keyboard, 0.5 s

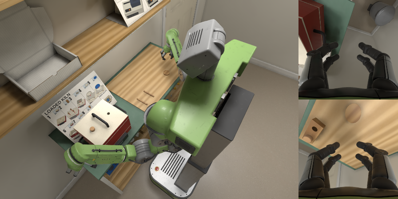R 121 981 1107, -7 97 23, -97 -1 -22, 41, tips 18 -28 146, 18 28 146, -18 28 147, -18 -28 147. L -395 906 236, -36 93 12, -31 0 -95, 49, tips 19 33 147, 18 -33 146, -18 -32 146, -18 33 147. Base. Camera 1116, -3 82 57, 100 3 0

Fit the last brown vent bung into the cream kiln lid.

R> d100 f30 w48 i3 e10
